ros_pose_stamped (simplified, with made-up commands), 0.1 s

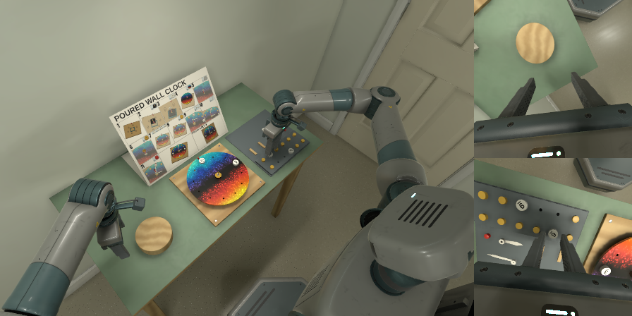R 536 -361 43, 0 0 -100, -7 100 0, 33. L 586 285 155, 0 0 -100, -90 44 0, 80. Base. Camera 198 318 980, 35 -47 -81, -73 -68 8
right_pose: {position: {x: 0.5364, y: -0.3608, z: 0.0432}, orientation: {x: 0.033, y: -0.999, z: 0.001, w: 0.001}}
right_gripper: {position: 0.0333}
left_pose: {position: {x: 0.5858, y: 0.2851, z: 0.1551}, orientation: {x: 0.531, y: -0.847, z: 0.000, w: 0.000}}
left_gripper: {position: 0.0800}
base: {forward: 0.0000, left: 0.0000, turn_left: 0.000}

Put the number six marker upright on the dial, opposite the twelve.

right_pose: {position: {x: 0.5363, y: -0.3607, z: 0.0393}, orientation: {x: 0.032, y: -0.999, z: 0.001, w: 0.001}}
left_pose: {position: {x: 0.5857, y: 0.2852, z: 0.1552}, orientation: {x: 0.531, y: -0.847, z: 0.001, w: 0.001}}
base: {forward: 0.0000, left: 0.0001, turn_left: 0.000}
